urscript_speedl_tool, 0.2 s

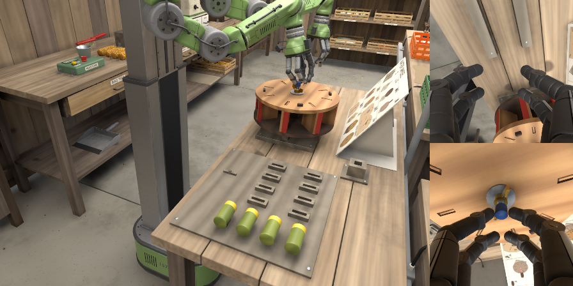R 315 393 1095, 24 94 -23, 72 -1 69, 18, tips 18 -16 147, 18 17 147, -18 11 145, -18 -10 145. L 434 407 1407, -9 99 -10, 70 0 -72, 50, tips 18 33 147, 18 -33 147, -18 -33 146, -18 33 147. Base. Camera 1414, 1 52 86, 100 -1 0

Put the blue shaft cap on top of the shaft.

speedl(in_tool([0.000, 0.000, 0.000, 0.00, 0.00, 0.00]), a=5) # right
rq_move(207) # right
set_thumb([0.000, -0.012, 0.000]) # right
set_index([0.000, 0.011, 0.000]) # right
set_middle([0.000, 0.019, 0.005]) # right
set_ring([0.000, -0.013, 0.001]) # right
speedl(in_tool([0.000, 0.000, 0.000, 0.00, 0.00, 0.00]), a=5) # left
rq_move(153) # left
set_thumb([0.000, 0.000, 0.000]) # left
set_index([0.000, 0.000, 0.000]) # left
set_middle([0.000, 0.000, 0.000]) # left
set_ring([0.000, 0.000, 0.000]) # left
set_base([0.000, 0.000, 0.00])
